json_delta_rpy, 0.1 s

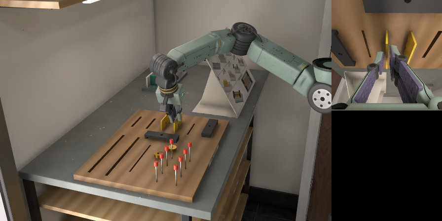R 740 64 74, -4 -42 -90, 100 -9 -1, 11. Base. Camera 423 1305 690, 25 -87 -42, -96 -26 -3

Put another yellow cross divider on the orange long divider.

{"arm": {"position": {"x": -0.5, "y": -0.3, "z": -2.1}, "grip": 0.08}}
